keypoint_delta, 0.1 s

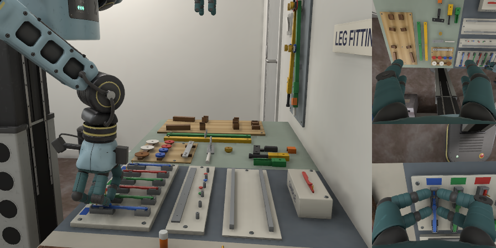R -170 302 624, -8 100 2, 15 -1 99, 8, tips 19 -12 109, 19 12 109, -19 12 109, -19 -12 109. L 59 -93 1083, 0 100 0, -13 0 -99, 112, tips 19 66 131, 19 -66 131, -19 -66 131, -19 66 131. Base. Camera 316, 0 23 97, 100 1 0

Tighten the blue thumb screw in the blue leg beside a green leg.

R501502494522499487482499488t500500500i500500499m500500500r500500500 L500500500 B500500500
